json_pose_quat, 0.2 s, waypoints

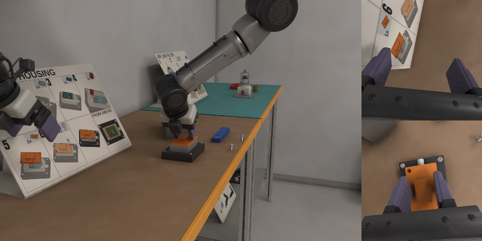R 313 -265 70, 52 -34 -78, -54 -84 0, 39. L 105 116 157, 51 -35 -79, -57 -82 0, 94. Base. Camera -659 -42 347, 95 -21 -24, -21 -98 -1
{"right": {"position": [0.313, -0.265, 0.070], "rotation": [0.093, 0.906, -0.267, 0.316], "gripper": 0.039}, "left": {"position": [0.105, 0.116, 0.157], "rotation": [0.096, 0.903, -0.283, 0.310], "gripper": 0.094}, "base": [0.000, 0.000, 0.000]}

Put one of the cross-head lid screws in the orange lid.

{"right": {"position": [0.313, -0.265, 0.072], "rotation": [0.094, 0.906, -0.266, 0.316]}}
